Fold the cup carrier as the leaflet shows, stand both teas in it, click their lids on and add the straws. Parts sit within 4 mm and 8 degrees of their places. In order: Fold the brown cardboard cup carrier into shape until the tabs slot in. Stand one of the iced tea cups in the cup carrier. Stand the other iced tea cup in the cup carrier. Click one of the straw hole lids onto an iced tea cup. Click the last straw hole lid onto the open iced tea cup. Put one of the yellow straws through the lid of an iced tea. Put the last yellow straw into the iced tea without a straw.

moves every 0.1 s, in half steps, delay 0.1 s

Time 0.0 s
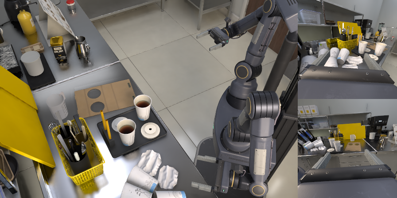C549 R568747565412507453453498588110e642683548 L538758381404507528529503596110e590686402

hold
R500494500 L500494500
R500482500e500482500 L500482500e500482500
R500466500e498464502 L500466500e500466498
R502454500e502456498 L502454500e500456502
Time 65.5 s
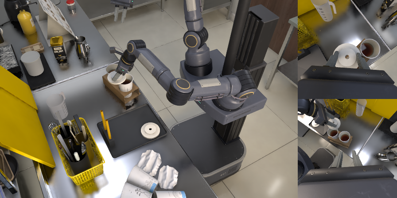C549 R454723581480584450407500537030e543664600 L449762523448585512523500597057e525721453

L496512578502526500500
L498508549500518500500
L501502522
L503498506
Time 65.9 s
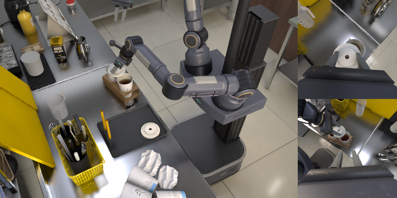C549 R454723581480584450407500537030e543664600 L448764536451585519537500593057e522723461

L502498498
hold
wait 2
L499500504
L494502513
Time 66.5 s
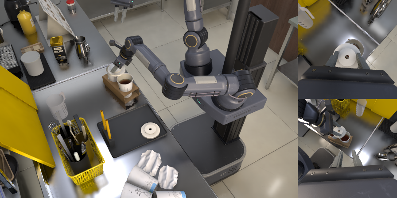C549 R454723581480584450407500537030e543664600 L448764536451585519537500593057e522723461

L488508524500500502500
L483512535
L483514533
L484514529
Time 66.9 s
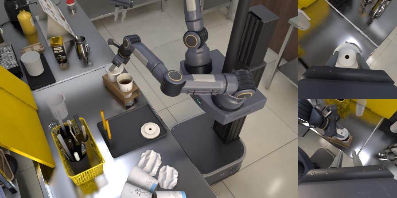C549 R454723581480584450407500537030e543664600 L444767542451585519537500593057e520725469

L492516515
L501516504
L502516500
L502514500
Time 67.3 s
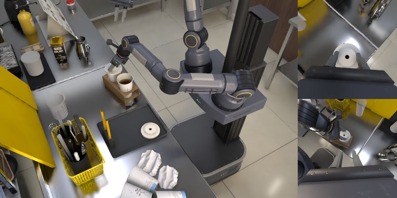C549 R454723581480584450407500537030e544664600 L442771544450584520537500593057e519727471

L502510500
L504516497
L504520497
L504524497
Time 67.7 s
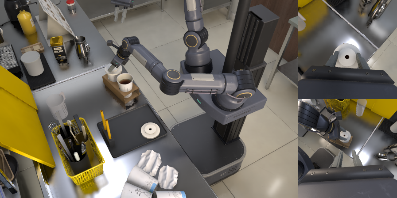C549 R454723581480584450407500537030e543664600 L442771545449584520537500593057e519727470

L504526497
hold
hold
L504516497497500494500
L504508497496500490515
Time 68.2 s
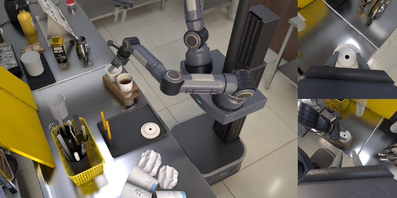C549 R454723581480584450407500537030e543664600 L442771545449583520537500593057e519727471

L504506497
hold
L506504497
hold
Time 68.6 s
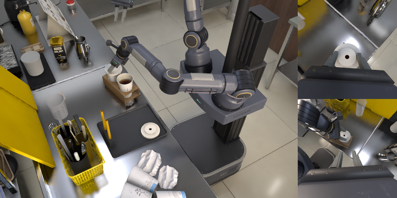C549 R454723581480584450407500537030e543664600 L442771545452585519537500593072e519727472

hold
L504502497
L509492494e499506496
L515474492e503494491
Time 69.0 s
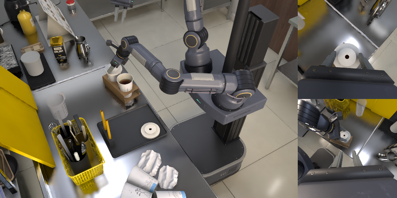C549 R454723581480584450407500537030e543664600 L443771544452585519537500593072e519727471

L524448488
L535434478500498500500
L550454446500492500500
L561488411500484498500
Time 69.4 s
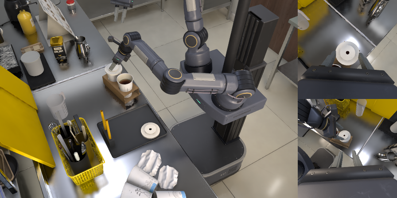C549 R454723581480584450407500537030e544664600 L448761540452586518536500593072e522720463

L566506392500478498500e534490397
L569512388500476498500e542494396
L571516387499478496500e549494401
L570522390499478496500e554498408
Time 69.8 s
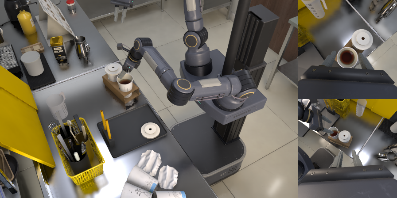C549 R454723581480584450407500537030e543664600 L462762518450586511521500598072e531718441

L568528394500478498500
L568534394500478498500
L568540392499478496500e570506420
L566548394499478496500e573514424
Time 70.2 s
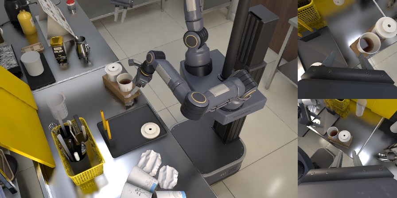C549 R454723581480584450407500537030e543664600 L477768495450587502504500600072e546718423

L565552399500480498500e575516434
L565556399500480498500e581518437
L564556403500480498500e582522443
L561554409499480496500e579520451
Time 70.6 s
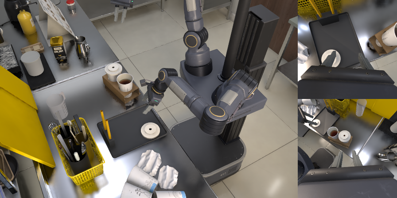C549 R454723581480584450407500537030e543664600 L490780473452587495489500599072e563722409

L547542428500486498500e567514465
L529524455500492498500e543510479
L515512477
L505504495500498500500
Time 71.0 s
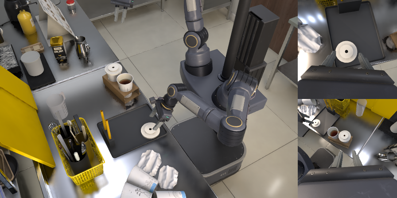C549 R454723581480584450407500537030e543664600 L499788459454588491480500598072e574725403

hold
hold
hold
L502498500
L494504499
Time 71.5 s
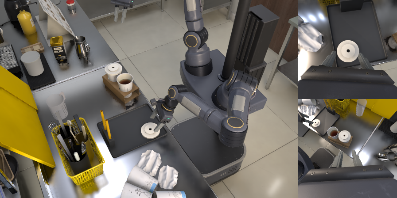C549 R454723581480584450407500537030e543664600 L499788459454588491479500598072e574725403

L480514499498500502500
L472530500
L476546500498498502500
L486548498
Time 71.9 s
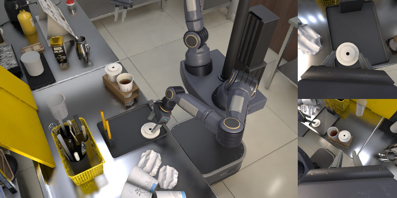C549 R454723581480584450407500537030e543664600 L494793459453588490479500598072e569729404

L496534499
L502516502500500502481
hold
L502500500
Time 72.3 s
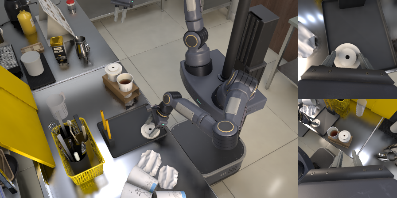C549 R454723581480584450407500537030e543664600 L493800459452587489478500598072e568732404

hold
hold
hold
L502492500e504504497
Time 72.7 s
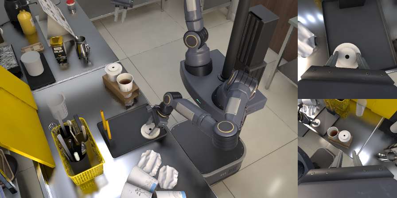C549 R454723581480584450407500537030e543664600 L493800458452587489479500598057e568732404

L502482500
L497464509500502500500
L487444522500504500500
L472434541500508500500
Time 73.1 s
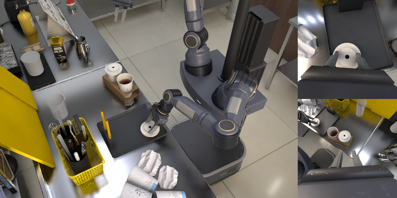C549 R454723581480584450407500537030e543664600 L492792460452587490480500598057e567728405

L455432564500512500500e443472535
L443430578500514500500e429474548
L444432582500514500500e430474554
L446432581500514500500e434476557
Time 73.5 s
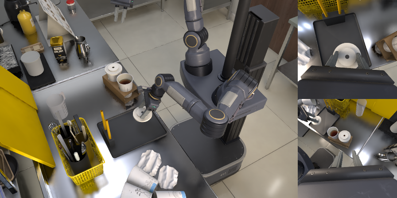C549 R454723581480584450407500537030e543664600 L481778476452587494489501599057e553722415

L444432582500516500500e437480561
L448440583500518502500e443484560
L455448590500522502500e445488563
L469466598500528502500e449496563
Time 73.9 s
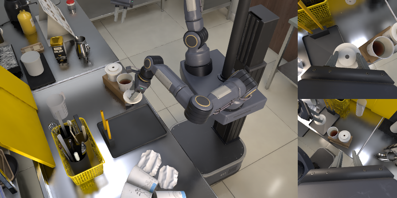C549 R454723581480584450407500537030e543664600 L469765495451587501503501600057e540718429

L484488606502534502500e454508558
L493498598502534502500e461514549
L499502573500526500500
L502502540500516500500
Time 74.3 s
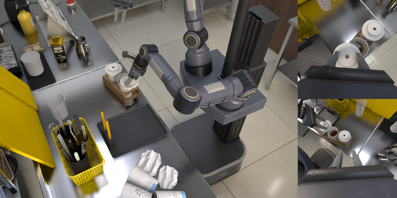C549 R454723581480584450407500537030e543664600 L466764515453587512526501597057e532719440

hold
hold
L502498498
L502498500
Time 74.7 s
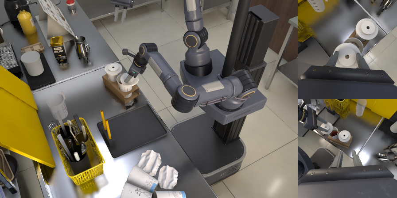C549 R454723581480584450407500537030e543664600 L466764517453587514529500596057e531720440

L500500502
L495502507
L486506514
L480510525
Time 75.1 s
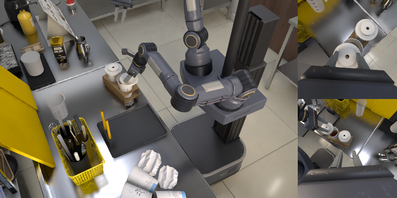C549 R454723581480584450407500537030e543664600 L465765519453587514529500596057e530720442

L476514530502500502500
L478516526
L484516517
L495518507
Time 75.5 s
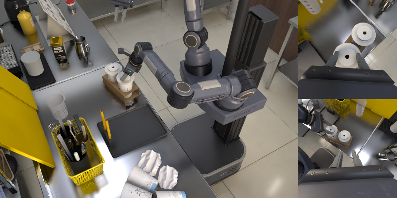C549 R454723581480584450407500537030e543664600 L460769524453587514529500596057e527722448

L502516502
L502512500
L502510500
L504514497
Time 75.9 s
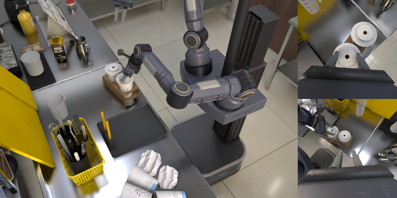C549 R454723581480584450407500537030e543664600 L459771525452587514529500596057e526723448

L504518497
L504524497
L504526497
L502526498
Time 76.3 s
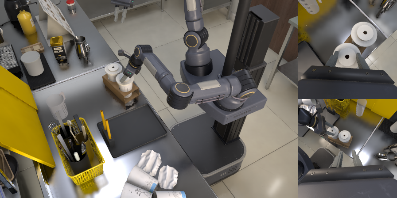C549 R454723581480584450407500537030e543664600 L459771524451586515529500596057e526724448

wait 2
L504516497497500492500
L506506497496500490515e495506509
L506504497
hold
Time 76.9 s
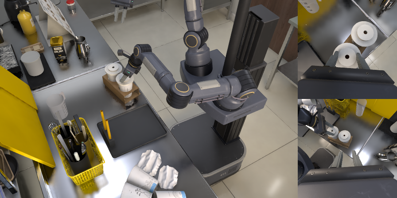C549 R454723581480584450407500538030e543664600 L459771524454588514529500596057e526724449

hold
L506502497
L510492496
L514476496
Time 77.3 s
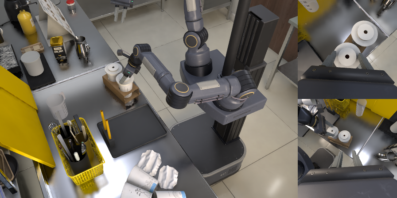C549 R454723581480584450407500537030e543664600 L460771524455588514529500596072e526724449

L521450493
L524436484500498500460
L506448448500484500460
L484466411500470502460e523484464
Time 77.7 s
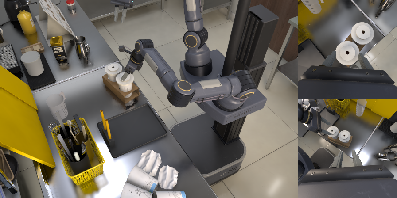C549 R454723581480584450407500537030e543664600 L463761521454588513527500596072e530717445

L470480387498462502500e524492460
L467486382499460504469e524494462
L467486378499458504500
L467486382499458504500
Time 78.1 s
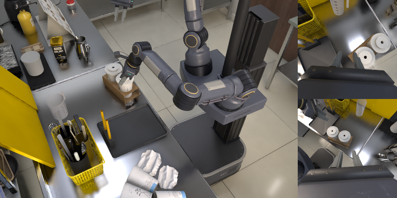C549 R454723581480584450407500537030e543664600 L457757497451587499499501600032e535715437

L467486382499458504500
L467486380499460504500
L469486379499460504500
L472488389499462504500e503506491
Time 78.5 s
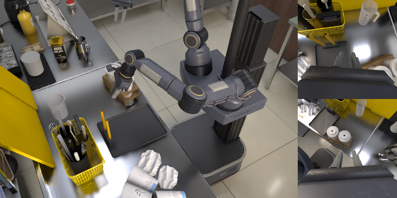C549 R454723581480584450407500537030e543664600 L449754471452586483468501595026e539713433

L479490418501472504500e497510496
L487494445500480502500e496502503
L496496472
hold
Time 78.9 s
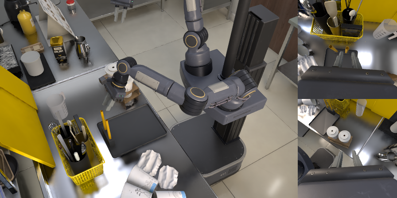C549 R454723581480584450407500537030e543664600 L444753455454585474451500587026e539714432

hold
hold
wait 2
L502498502
hold
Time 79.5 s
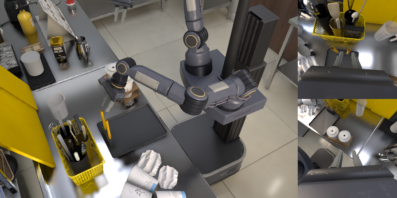C549 R454723581480584450407500537030e543664600 L444752455454585474451500587026e539714432

hold
L502500500
hold
L500500500
L493506497498498502500
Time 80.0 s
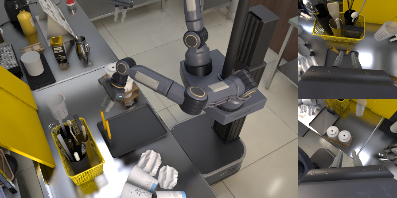C549 R454723581480584450407500537030e543664600 L444753455454585474451500587026e539714433

L485518494
L479538493498500502500
L476554492
L487556492500500502500
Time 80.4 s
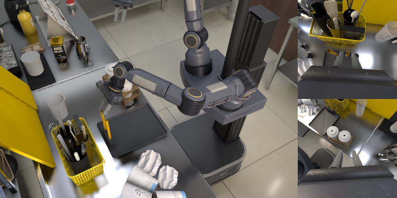C549 R454723581480584450407500537030e543664600 L439761454453584473450501587026e536718434

L495550495
L499532496
L502516498500500502484
L502506500
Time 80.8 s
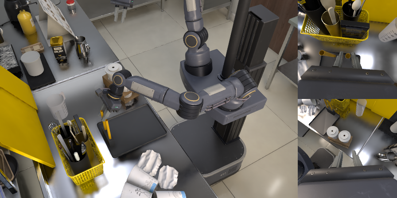C549 R454723581480584450407500537030e543664600 L438768453452584473450500587026e536722433

hold
hold
L504496499
L504486499
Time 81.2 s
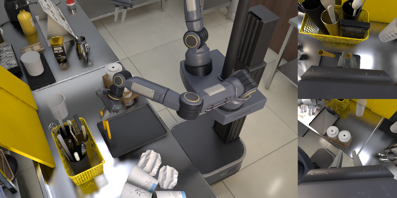C549 R454723581480584450407500537030e543664600 L438769453452584473450500587010e536722433

L504474499
L502454500
L502436500
L502428500e498476514
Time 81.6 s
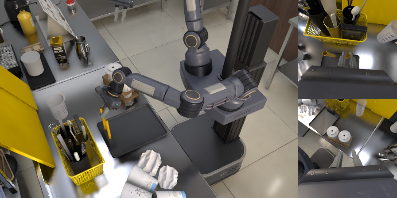C549 R454723581480584450407500537030e543664600 L438760453452584473450500587010e536718434

L503428504500502500500
L503434520500506500500
L505440546500514500500
L508448576500524500500
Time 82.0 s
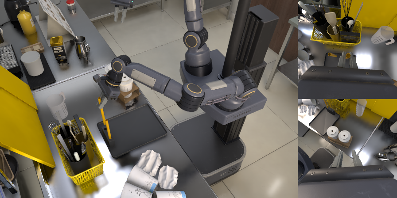C549 R454723581480584450407500537030e543664600 L438746458451584476455500589010e536712438

L510456600498532500500
L512460614500536500500
L512460616500536500500
L512460612500534500500
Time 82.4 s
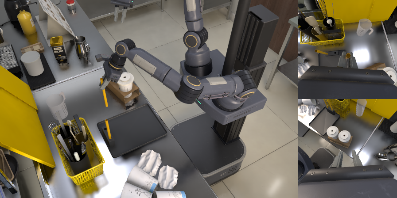C549 R454723581480584450407500537030e543664600 L440737481447584488478500598010e534708445

L512458616500536500500e481494548
L512460612500536500500
L512460612502536500500
L514460611502536502500
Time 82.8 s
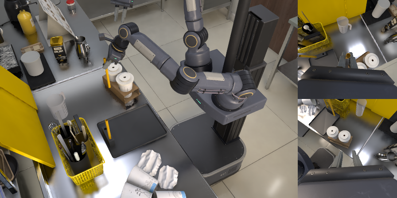C549 R454723581480584450407500537030e543664600 L442728507446584503506500600010e530706457

L514462611500534502500
L511474608500532500500
L508494604500530500500
L501526593500522500500
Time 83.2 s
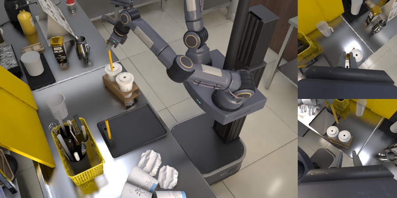C549 R454723581480584450407500537030e543664600 L444723530448584516530500596010e527704471

L496550580500514502500
L495552557
L497536535502504500500
L501518516
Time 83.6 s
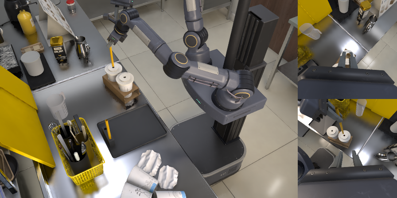C549 R454723581480584450407500537030e543664600 L443733544449584520536500593010e524709479

hold
L504498499
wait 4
L504496497
hold
